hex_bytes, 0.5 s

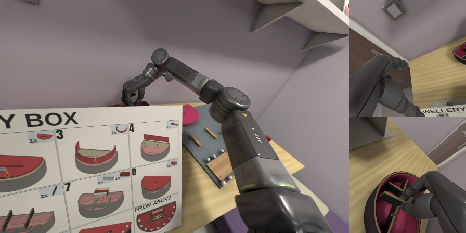R -124 296 427, -8 100 -5, -85 -9 -52, 0, tips 15 40 125, 25 53 126, 5 55 125, -10 43 56, -22 41 51. L -281 -17 137, 0 100 0, 60 0 -80, 96, tips 15 12 123, 23 -106 124, 6 -106 125, -10 -40 67, -21 -39 60. Base. Head -38 22. Camera 389, 12 59 80, 98 -20 0

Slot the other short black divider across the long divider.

7CA7658318298328C7FFF800800800800800800800800800800800800800800800800800800800800800000800800800800800800800800800800800800800800800800800800800800
